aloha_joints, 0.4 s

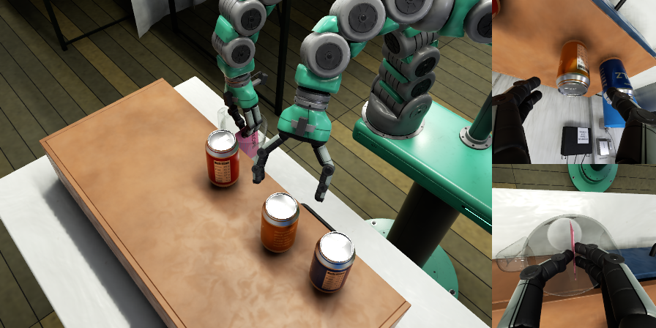R joints 17 5 12 24 -14 24 -108, 488 -393 132, 0 16 -99, 0 99 16, 0, tips 0 -9 145, 12 7 146, -12 6 146. L joints -42 10 -2 13 -29 28 -20, 631 -123 301, 52 24 -82, -42 91 0, 100, tips 0 59 146, 12 -58 147, -12 -58 147. Camera 1023 177 973, -43 -45 -78, -73 69 0
[-0.741, 0.178, -0.038, 0.234, -0.506, 0.485, -0.341, 0.79, 0.000, 0.059, 0.146, 0.012, -0.058, 0.147, -0.012, -0.058, 0.147, 0.296, 0.092, 0.205, 0.414, -0.253, 0.421, -1.886, 0.00, 0.000, -0.009, 0.145, 0.012, 0.007, 0.146, -0.012, 0.006, 0.146]

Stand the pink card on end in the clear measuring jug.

[-0.741, 0.178, -0.038, 0.234, -0.506, 0.486, -0.341, 0.80, 0.000, 0.059, 0.146, 0.012, -0.058, 0.147, -0.012, -0.058, 0.147, 0.298, 0.093, 0.205, 0.416, -0.255, 0.417, -1.885, 0.00, 0.000, -0.003, 0.142, 0.012, 0.001, 0.144, -0.012, 0.001, 0.145]
